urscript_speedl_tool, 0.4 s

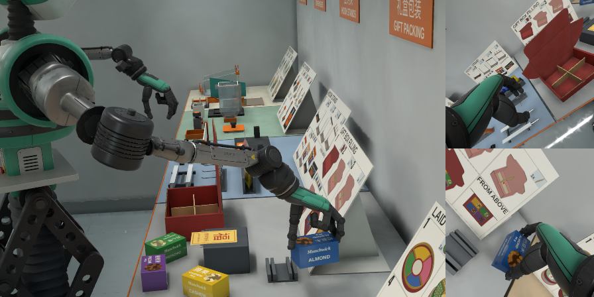R 166 569 1270, 4 100 -8, 97 -2 24, 89, tips 15 -5 125, 24 98 126, 6 98 125, -10 41 57, -22 41 52. L -223 404 1914, 0 100 -1, -100 0 8, 45, tips 15 -17 125, 24 -77 126, 7 -77 126, -10 -41 66, -21 -39 59. Base. Camera 697, -2 26 96, 100 6 0

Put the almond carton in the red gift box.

speedl(in_tool([0.114, -0.179, -0.090, -0.07, -0.01, -0.82]), a=5) # right
rq_move(60) # right
set_thumb([0.000, 0.000, 0.000]) # right
set_index([0.000, 0.000, 0.000]) # right
set_middle([0.000, 0.000, 0.000]) # right
set_ring([0.001, 0.007, -0.004]) # right
set_little([0.000, 0.000, 0.000]) # right
speedl(in_tool([0.000, 0.000, 0.000, 0.00, 0.00, 0.00]), a=5) # left
rq_move(137) # left
set_thumb([0.000, 0.000, 0.000]) # left
set_index([0.000, 0.000, 0.000]) # left
set_middle([0.000, 0.000, 0.000]) # left
set_ring([0.000, 0.000, 0.000]) # left
set_little([0.000, 0.000, 0.000]) # left
set_base([0.000, 0.000, 0.000])
